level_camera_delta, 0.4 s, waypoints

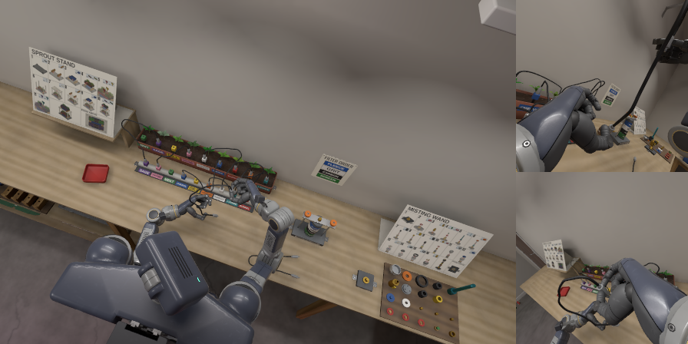R 45 1015 521, -85 52 12, 12 -2 99, 1, tips 18 34 106, 19 57 108, 6 45 62, -10 43 56, -22 42 51. L -23 1261 550, 95 12 -27, -30 44 -85, 18, tips 17 -23 106, 17 -70 107, 7 -44 74, -10 -40 66, -22 -39 59. Base. Camera 1471, 13 85 51, 99 -15 0

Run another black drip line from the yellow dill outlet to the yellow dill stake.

R500500500500500500499t502515493i504482486m500500501r500500499l500500500 L526517486534534481501t499501500m500500500r500500499l500500500 B500500500
